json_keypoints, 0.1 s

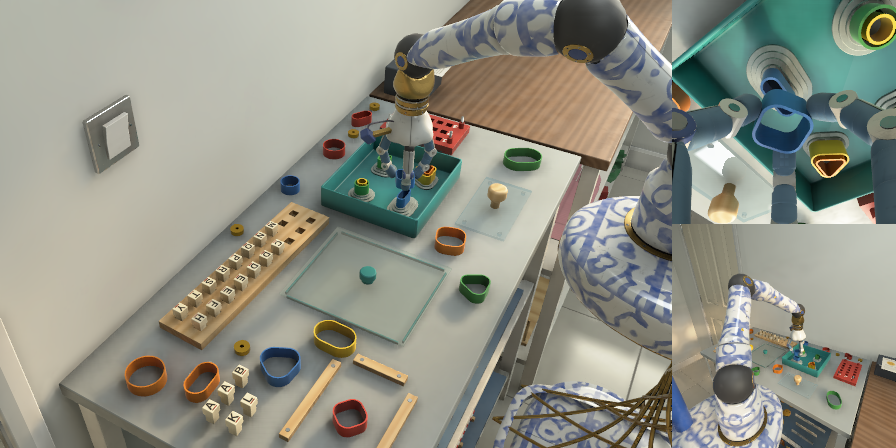R 539 69 82, 0 0 -100, 44 -90 0, 36, tips 0 -26 146, 23 13 147, -22 13 146. Base. Camera 129 1099 864, 37 -68 -64, -87 -49 2
{"arm": {"points": [539.0, 69.4, 202.2, 526.1, 93.9, 82.1, 551.0, 43.9, 82.3], "thumb": [0.0, -25.8, 146.3], "index": [22.8, 13.2, 146.7], "middle": [-22.0, 13.0, 146.0]}, "base": [0.0, 0.0, 0.000]}

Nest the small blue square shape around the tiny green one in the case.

{"arm": {"points": [578.9, 25.3, 201.6, 576.0, 44.9, 81.4, 583.1, 4.6, 81.7], "thumb": [0.0, -23.0, 145.5], "index": [18.1, 10.5, 144.6], "middle": [-18.8, 11.1, 144.7]}}
